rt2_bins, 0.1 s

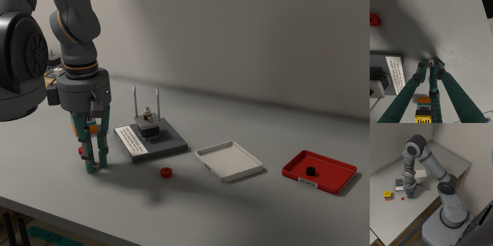R 439 -11 14, -1 0 -100, -99 -10 1, 20. Base. Camera -217 -584 535, 78 42 -46, 46 -89 -3

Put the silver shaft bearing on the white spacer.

0 129 128 140 128 128 128 234 128 128 128
